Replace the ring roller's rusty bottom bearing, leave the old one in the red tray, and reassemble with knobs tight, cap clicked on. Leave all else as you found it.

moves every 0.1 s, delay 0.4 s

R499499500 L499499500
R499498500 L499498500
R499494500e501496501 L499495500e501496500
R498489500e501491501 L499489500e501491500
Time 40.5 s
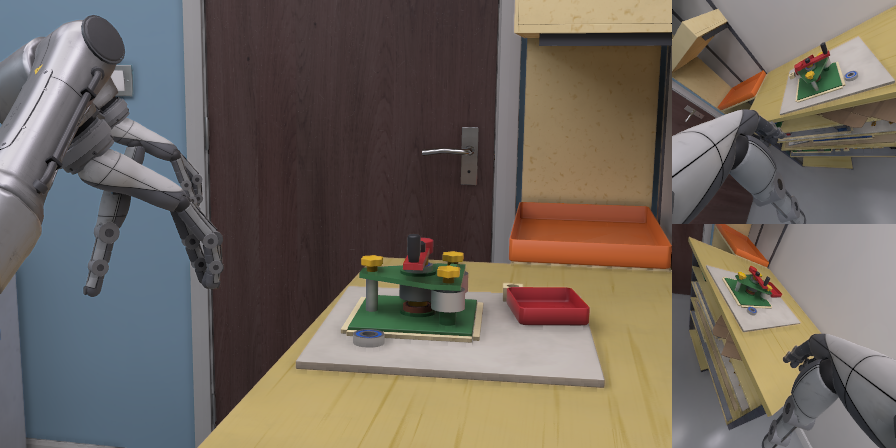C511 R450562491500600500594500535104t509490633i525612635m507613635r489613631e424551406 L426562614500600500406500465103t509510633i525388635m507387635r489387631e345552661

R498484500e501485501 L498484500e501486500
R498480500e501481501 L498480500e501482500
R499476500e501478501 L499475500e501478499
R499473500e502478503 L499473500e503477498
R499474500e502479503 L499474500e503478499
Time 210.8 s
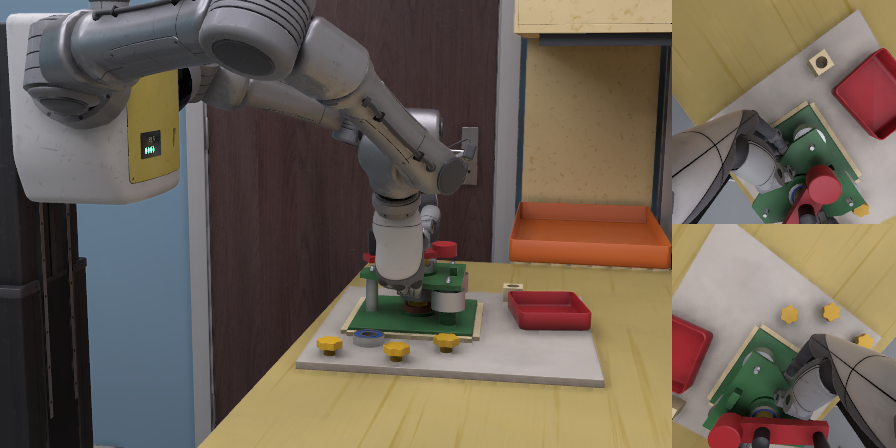C511 R528584583517553583489585448000t517542632i517563636m507549567r489547561e478492494 L532584607489553416494415447005t517459633i526437636m506438636r489454560e507536719

R499477499t499505498 L499477501t497489496m499511494e500509493
R498476500t499506498 L498476501t497489496e499514491
R498479500t499506498 L498479502t497489496e499513491
R498485500t499506498 L498486501t497489496e500509493
R498491499t499506498 L499492501t497489496e500505496
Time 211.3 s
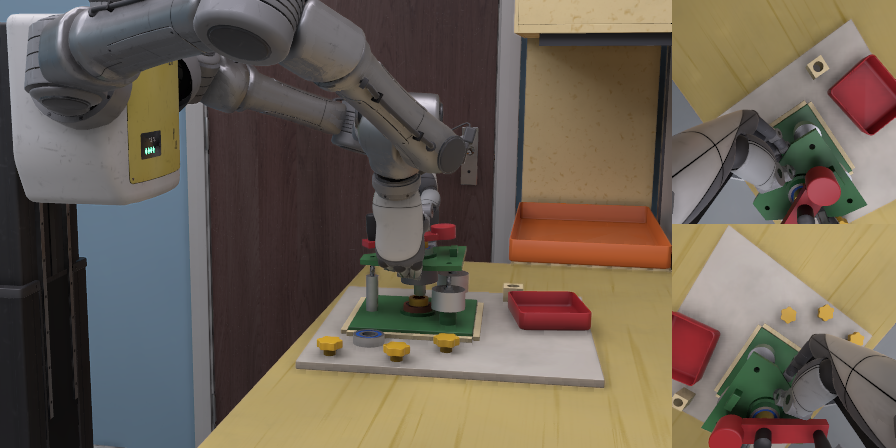C511 R528576583517553583490585448000t517542632i517562636m507549567r489547561e476487493 L532576607489553416493415447005t517459633i527438636m508437636r489454560e506539718

Rt498506498 Lt497490496e501500498
Rt498505498 Lt497490496
Rt498505498 Lt497490496
Rt498505498 Lt497490497
R498496500t498505498 Lt497490497
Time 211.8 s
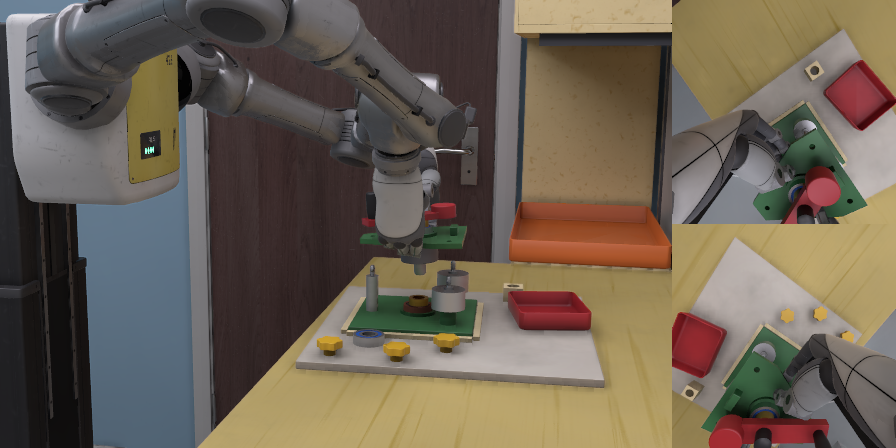C511 R528569583517553583490585448000t517542632i517562636m507549567r489547561e475484493 L532569607489553416494415448005t517459633i527438636m508437636r489454560e506544716

R500494501t498505499i503482493 L500494503t497490497
R503490504t498505499 L504490505t497490496
R510486508t498505499 L510485510t497490496m498512494
R516483513t498505498 L516483515t497490496
R525486519t498505498e521501523 L525487521t497490497
R530491523t498505498e526505529 L531492525t497490497
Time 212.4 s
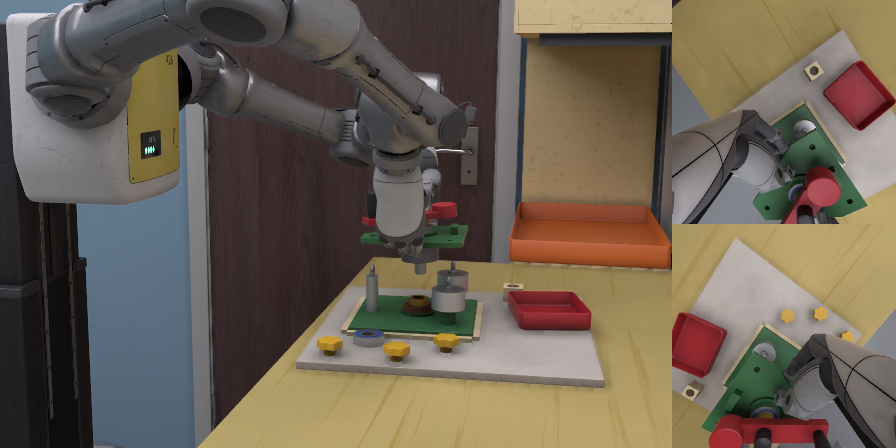C511 R528569584517553583490585448000t517541632i517562636m507549567r489547561e475484493 L532569608489553416493415448005t517459633i527438636m508437636r489454560e506543716

R534495525500500500500t498505498e527509531 L534495527t496490497
R534496525500500500500t498505498e526511532 L534496527t496490496
R533496524500500500500t497505498e525512533 L534496526501500500500t496490496
R533496524t497505498e523513533 L533496526t496490496
R533496524t497505498e523514536 L533495526501499500500t496490497
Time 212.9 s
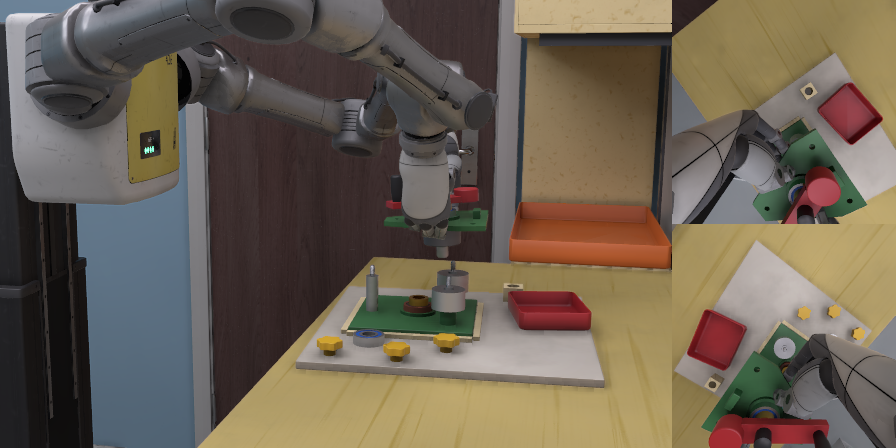C511 R541564593516553583489585448000t517542632i517562636m507549567r489547561e485485504 L545564617489553416494415448005t517459633i527438636m507437636r489454560e506537721

R532497524500501500500t497505498e521515537 L533497525t496490497
R529498521t497505499e518515535 L530499522t496490497
R523503517t497505499e515517531 L523503518501500500500t496490497
R514511510t497505498i503481492e510517522 L514511512t496490497
R506519504t497505498 L505519505t496490497
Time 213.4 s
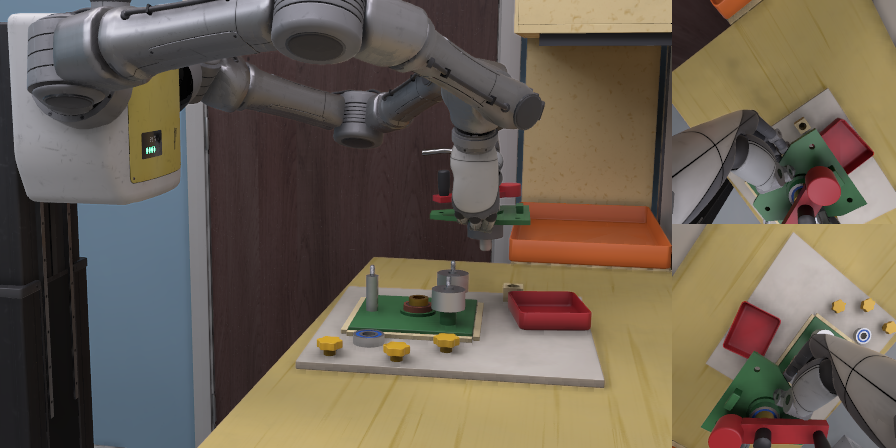C511 R559564607515553584489585449000t517542632i517562636m507549567r489547561e496491521 L563564631488553416495415447005t517459633i526438636m507437636r489454560e506533722

R500524499t497505498 L500524501t496490496
R498522498t497505498 L498522499t496490496
R497517498t497504499 L497517500t496490496
R497509498t497504499 L497510500t496490497
Rt497504499 Lt496490497i497512496
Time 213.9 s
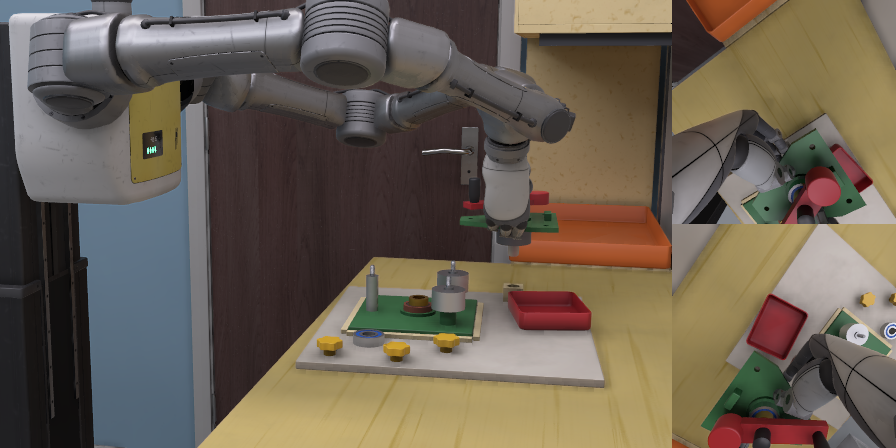C511 R569572614515553584488585449000t517542632i517562635m507549567r489547561e500499531 L573572638488553416495415447005t517459634i527438636m507437636r489454560e506536721

R497497498t497504498 Lt496490497
Rt497504498 Lt496490496
Rt497504498 Lt496490496i497513495
R498496498499500500500t496504499 Lt496490496
Rt496504499 Lt496490496
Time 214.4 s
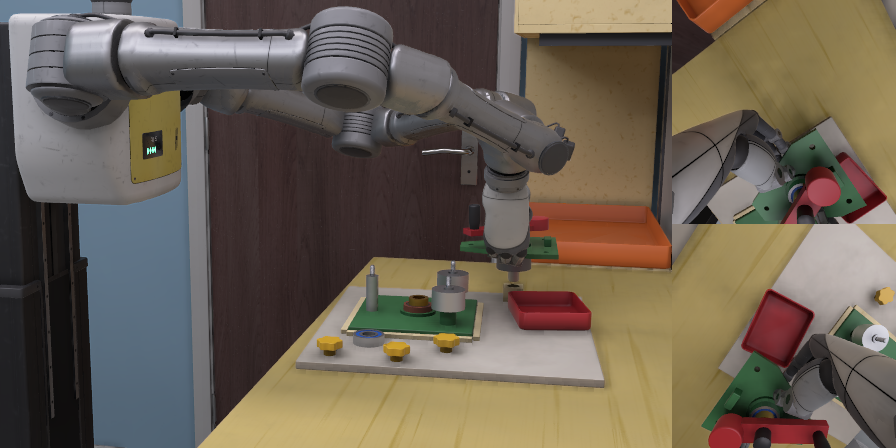C511 R569580614516552584488585449000t517542632i517562635m507549567r489547561e500503531 L573580638488553416495415447005t517459634i526438636m506437636r489454560e505539721

R498497498t496504499 L498497500t496490497
R498498498500500501500t496505498 L498499499500500501500t496490497
R499500498500499502500t496505498 L499501499t496490497
R499501498t496504498 L499501499501500501500t496490496
R498501498t496504499 L498501500t496490496
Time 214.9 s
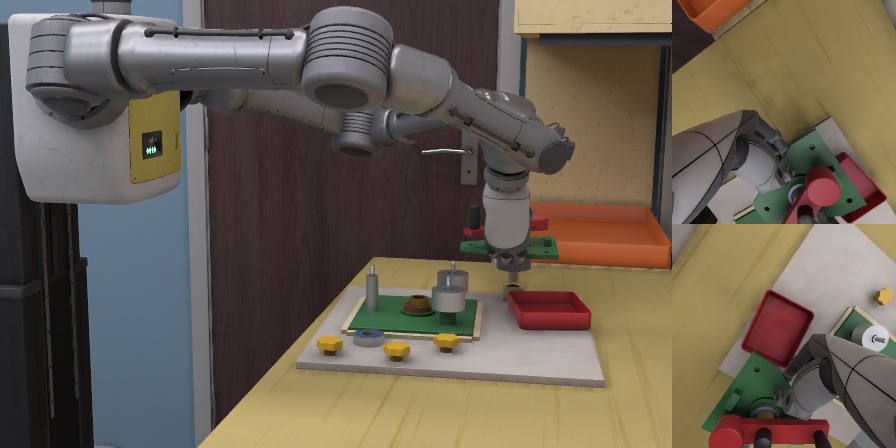C511 R569580614516553583488585449000t517541632i517562635m507549567r489547561e500503532 L573579638488553416495415447005t517459633i526438636m506438636r489454560e505539720

R497500498t496504499i504481492 L497500500t496490496
R496500499t496504499 L497501500t496490497
R497501499t496504498 L498501500t496490497
R498500498t496504499 L498500500t496490497i498512496
R498498498t496503499i501481492 Lt496490496m500512493
